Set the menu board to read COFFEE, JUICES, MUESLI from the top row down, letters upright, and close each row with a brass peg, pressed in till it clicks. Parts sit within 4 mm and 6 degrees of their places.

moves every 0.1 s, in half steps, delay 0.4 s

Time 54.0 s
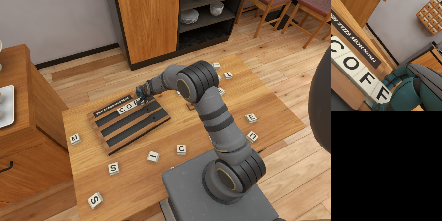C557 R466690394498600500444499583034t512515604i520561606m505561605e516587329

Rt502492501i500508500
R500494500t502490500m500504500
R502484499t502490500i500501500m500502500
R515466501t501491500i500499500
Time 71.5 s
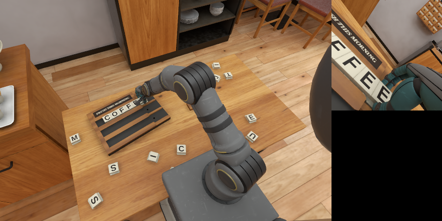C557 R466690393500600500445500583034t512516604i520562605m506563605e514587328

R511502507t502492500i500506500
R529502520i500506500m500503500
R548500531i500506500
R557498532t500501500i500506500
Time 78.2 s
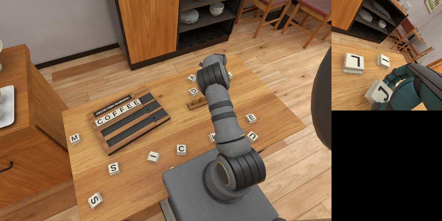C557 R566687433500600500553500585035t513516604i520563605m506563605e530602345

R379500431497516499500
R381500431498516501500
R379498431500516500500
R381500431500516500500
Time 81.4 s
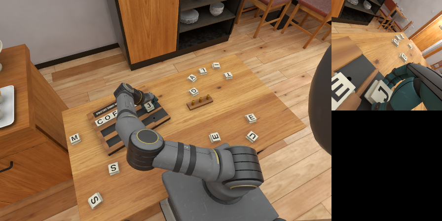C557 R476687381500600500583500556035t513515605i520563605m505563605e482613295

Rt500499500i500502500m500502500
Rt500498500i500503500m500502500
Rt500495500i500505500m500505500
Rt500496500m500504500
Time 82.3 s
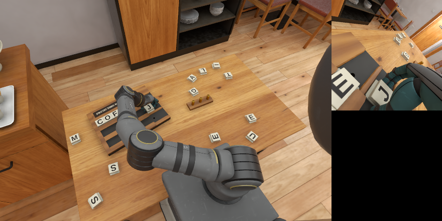C557 R475690380500600500583500556047t512510605i520569605m505569605e482615295

R564478469500510500500
R592486454500514500500e504466453
R615494444499516498500e506466446
R625498439499518498500
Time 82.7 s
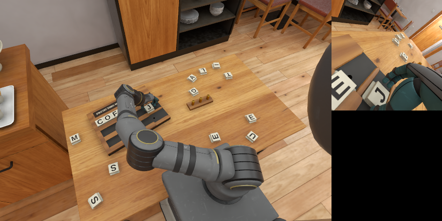C557 R476688380500600500583500556047t513510605i520569605m505569605e482613295

R629500438499520498500
R629500436497520499500
R629500436500520500500
R629500436500518500500
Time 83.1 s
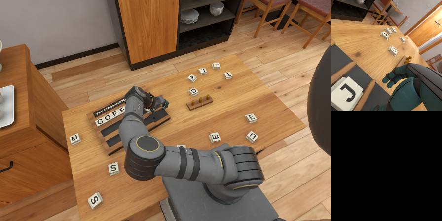C557 R490685373500600500587500550046t513510605i520569605m505569605e483608288

R616500444499518498500
R593502456499514498500
R562504470
hold
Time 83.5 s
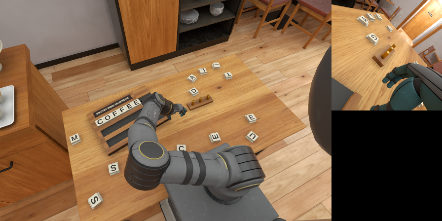C557 R511685363499600500591500540046t513510605i520569605m505569605e485601282

hold
R504500501
hold
hold
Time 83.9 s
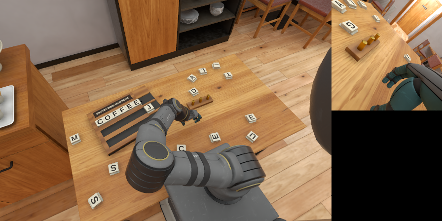C557 R525686356500600500594500534046t513510605i520569605m505569605e487597280

B496500500
B486499500
B470498500
B456497500
B446496500
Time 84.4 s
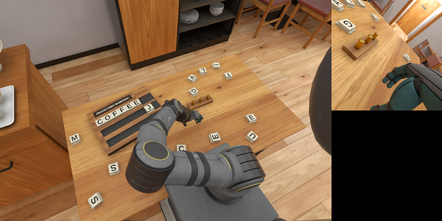C557 R526686355500600500594500533046t513510605i520569605m505569605e487597280

B441496500
B441496500
B447496500
R501500502 B457497500
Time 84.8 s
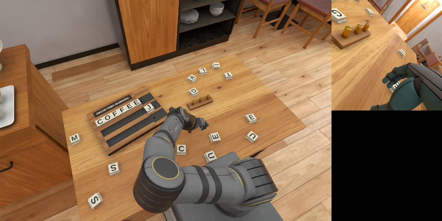C557 R533686343500600500594500533046t513510605i520569605m505569605e492597270

R499500504498502501500 B471498500
B486499500
hold
hold
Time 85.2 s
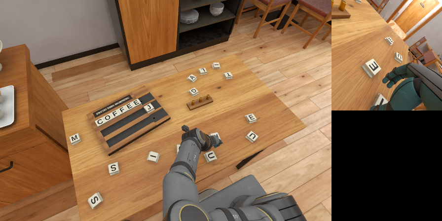C557 R544686323500600501594500533046t513510605i520569605m505569605e503597250

R503500501
hold
hold
hold
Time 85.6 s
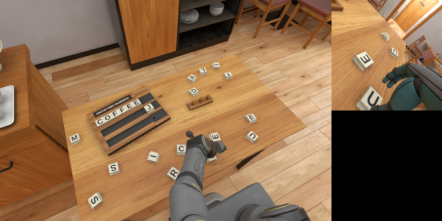C557 R546686319500600500594500533046t513510605i520569605m505569605e507597243

R500516500
R501532496500502500500
R501542496
R501542497t500503500i500497500m500497500
R500534500t500505500i500495500m500495500
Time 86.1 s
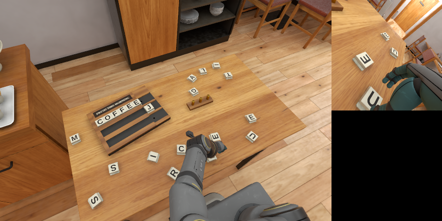C557 R546686318500600500595500533046t513510605i520569605m505569605e507596243

R501524502i500495500m500495500
R501514502t500505500i500495500m500495500
Rt500504500i500495500m500495500
Rt500504500i500495500m500495500
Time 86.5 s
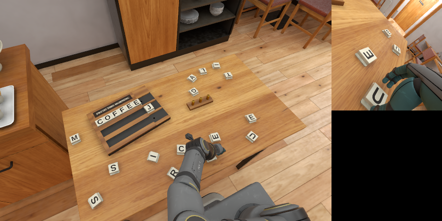C557 R546691318500600500595500532046t513511605i520568605m505569605e506599245

R501498502t500499500i499500500m500495500
R501488502t500504500i499498500m500499500
R499474503500498500500t501511498i499496499m500497499
R492454513500492500500t501518496i499492499m500495498
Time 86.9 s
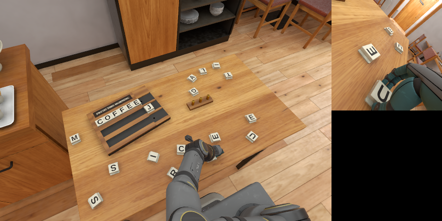C557 R546694318500600500595500532035t513516605i520562605m505563605e505601246

R480442523500482500500t501518495i499492498m500493497
R467448542500470500500t501517496i499490498m500491497
R454464554500458500500
R447482563500452500500
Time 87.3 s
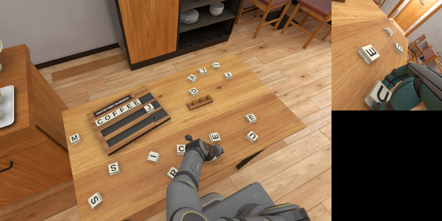C557 R546693318500600500595500532033t513516605i520561605m505561606e505600246

R444492566500450500500
R444498566500450500500
R444498566501450502500
R444500566501450502500
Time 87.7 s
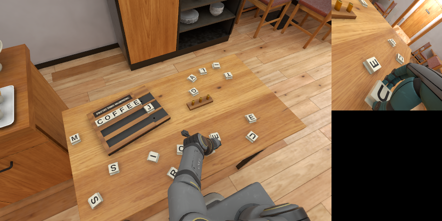C557 R542685323500600500589500545031t513518604i520561605m506561605e507596244

R444500566501450502500
R442500567501450502500
R442498569501448502500
R444498568501448502500
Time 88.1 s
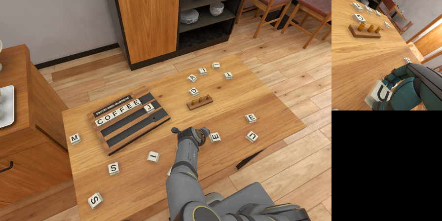C557 R532684334501600500574500568031t513517604i520561605m506561605e508594249

R444498568502448499500
R444498566500450500500
R444498566501450502500
R444500566501450502500
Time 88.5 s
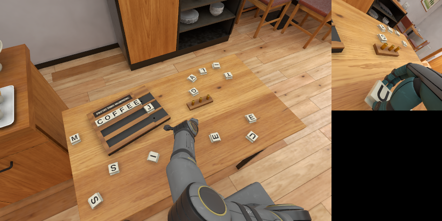C557 R523684344500600499552500586031t513517604i520561605m506561605e510591257

R444498566501450502500
R444498566501450502500
R444498566501450502500
R444498566501450502500
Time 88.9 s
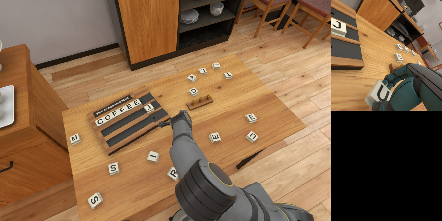C557 R513684355501600499525500597031t513517604i520561605m506561605e514589267

R444498566501448502500
R444498566501448502500
R444498566501448502500
R444498566499450503500
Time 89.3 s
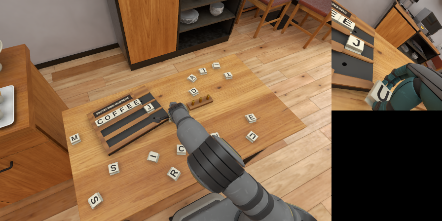C557 R504684365501600500498500600031t513517604i520561605m506561605e521589279

R445500564499452503500
R454502554499460503500
R467506542501470502500
R483506524501482502500
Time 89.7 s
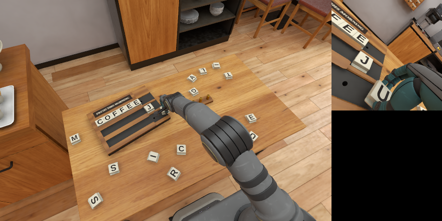C557 R494684376501600500469500595031t513517604i520561605m506561605e529592293

hold
hold
hold
hold
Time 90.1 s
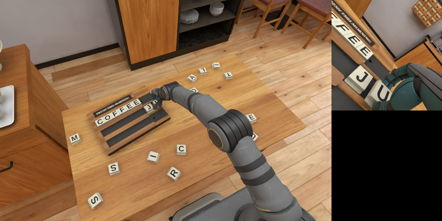C557 R486684385501600500448501585031t513517604i520561605m506561605e536603303

hold
hold
R499498498
hold
hold
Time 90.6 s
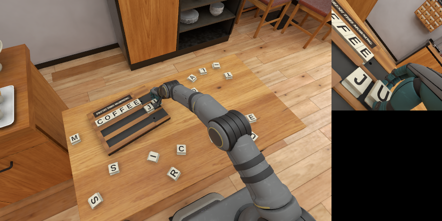C557 R485685387500600500444500583031t513517604i520561605m506561605e537605304

hold
R500510500501500502500
R499520503
R499528503
R499524503501500502500
R498516501
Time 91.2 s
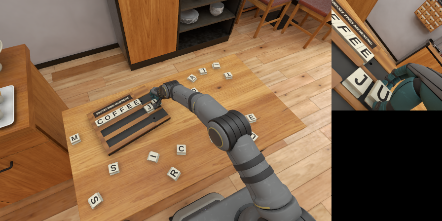C557 R485685386500600500444500583031t513517604i520561605m506561605e537605304

R494510496
R481504487
R467502477
R457500470t503517496i500491498m499491498
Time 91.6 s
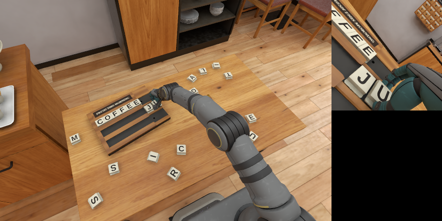C557 R485689387499600500444499583031t513517604i520561605m506561605e536608305

R454500468t502513497i500493498m499493498
R460500473t501504500i500498500m500498500
R471500480t500499500i499501500m500501500
R484500488t500499500i499501500m501502500
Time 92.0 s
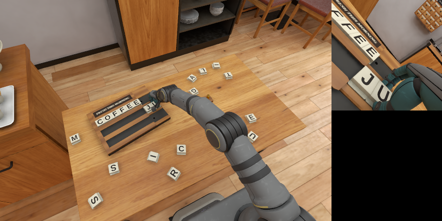C557 R482690385499600501444499583031t512517604i520561605m506561605e535608304

Rt500498500i500502500m500502500
Rt500497500i500502500m500502500
Rt501494500i500505500m500505500
Rt501493500i500505500
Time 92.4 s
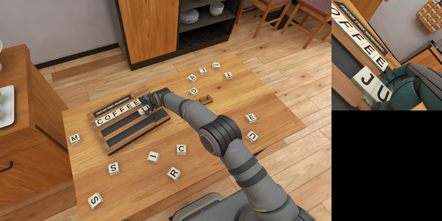C557 R475690381499600501445499583033t512517605i520562605m506562605e531608301

Rt502492500i501506500m500504500
Rt502492500i501506500
R502496499t502490500i501505500m499504500
R501484497t502490500i500501500m499504500
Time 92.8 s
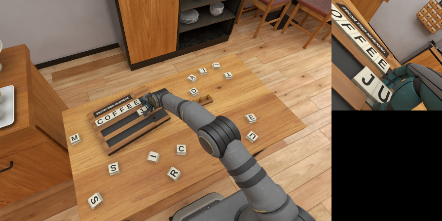C557 R475690380499600501444499583036t512516604i519564605m506565605e530608301

R504474486500498500500t502490500i500499500
R507472468500490500500t500499500m501500500
R510478438500480500500t499503500m500499500
R515488409500470500500t499505500m500498500
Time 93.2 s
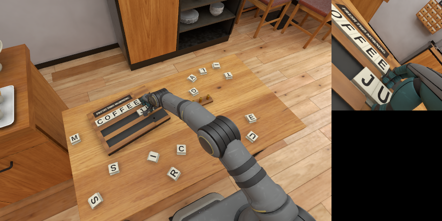C557 R474690380499600501444499583046t513510604i520570605m505569605e530608301

R518494385500464500500m500499500
R519496374499460498500
R517496371499458498500
R519498370497456499500
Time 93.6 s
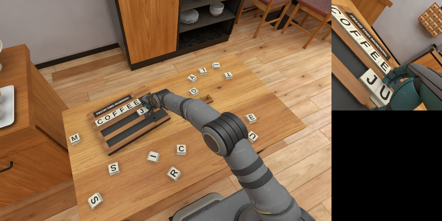C557 R475686374499600501439499580050t513507604i520569605m505570605e532601300

R519498370497456499500
R519498370497456499500
R517498371497456499500
R517500371498456501500
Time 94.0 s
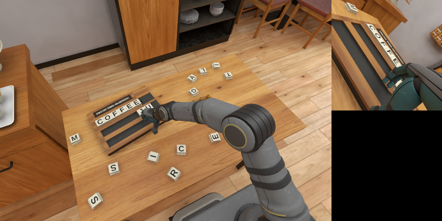C557 R478686354499600501424499565047t513510604i520569605m505569605e541589297

R517500383498462501500
R514502407498470501500
R510502438499480498500
hold
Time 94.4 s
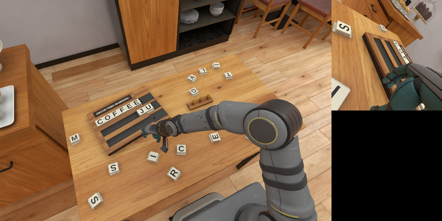C557 R481685333500600501410500544047t513510604i520569605m505569605e550582296

hold
R501500497498498501500
hold
hold
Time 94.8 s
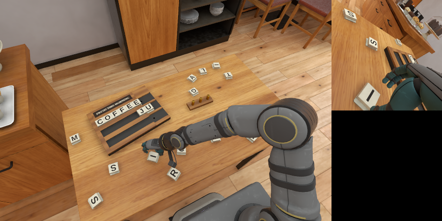C557 R483686319500600501404500529047t513510604i520569605m505569605e556579295

hold
R496516501
R492532501
R492542501
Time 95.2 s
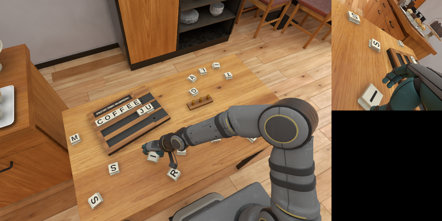C557 R483686318500600500404500528047t513510604i520569605m505569605e557579295

R494540502t500503500i500497500m500497500
R500532500t500505500i500495500m500495500
R500524500i500495500
Rt500504500i500495500m500495500
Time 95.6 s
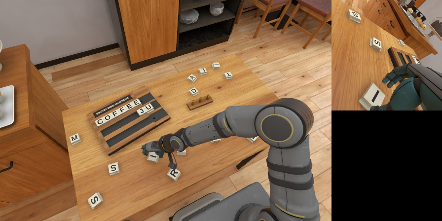C557 R483689318500600500404500528047t513510604i520569605m505569605e556581296

Rt500504500i500495500m500495500
Rt500504500i500495500m500495500
R503498501t500499500i500495500m500495500
R503488501t500502500i500498500m500499500
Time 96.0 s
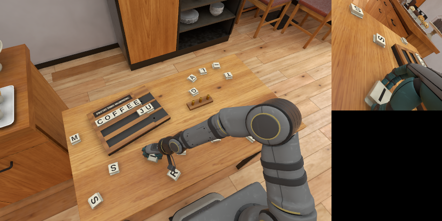C557 R482694318500600500404500528038t513514604i520564605m505565605e553584299

R502474506500502500500t500509499i499496499m500498499
R502454525500508500500t501517497i499495498m500496498
R502442552500516500500t501518497i499493498m500494498
R503448589500526500500i499491499m500492498
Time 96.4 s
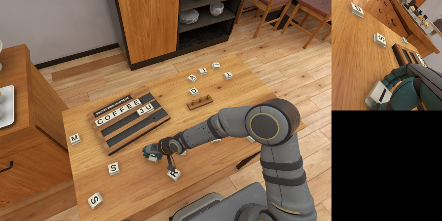C557 R482694318500600500404500528034t513514604i520560606m505560605e553585299

R506464618500532500500i499491499
R506480637500538500500i499491498
R506490643500540500500
R506496643500542500500
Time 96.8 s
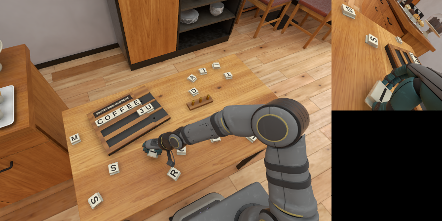C557 R482688322500600500406500533031t513517604i520560605m506561605e554581297

R506498645502542499500
R506500645503542501500
R506498645503542501500
R506500645503542501500
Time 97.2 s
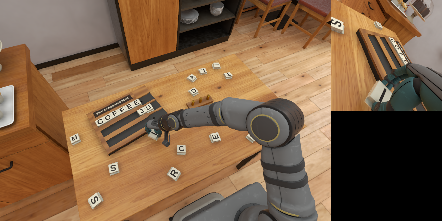C557 R483684344500600499414501552031t513516604i520560605m506560605e553583297

R507500641502540499500
R506502616502534499500
R503504587502526499500
R501504550
